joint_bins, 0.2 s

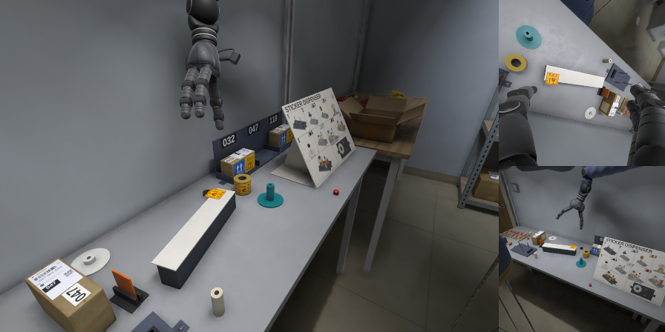R joints 93 47 -105 96 -64 23 43, 765 -212 293, -15 41 -90, -11 89 43, 152, tips 0 -97 174, 15 95 175, -15 95 175. Torso joints 909. Base. Camera 487 318 458, 28 -85 -45, -95 -30 -3

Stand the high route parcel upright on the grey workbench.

114 121 135 126 142 117 180 255 128 128 128 128 128 128 128 128 128 131 128 128 128
